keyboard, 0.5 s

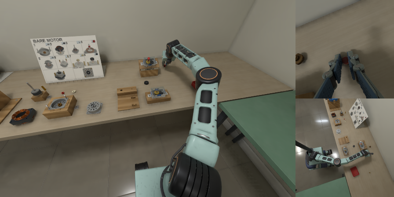R 155 470 892, -2 76 65, 100 0 4, 17. Base. Camera 503, 0 72 70, 100 0 0

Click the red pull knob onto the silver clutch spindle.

> r63 s13 e3 x16
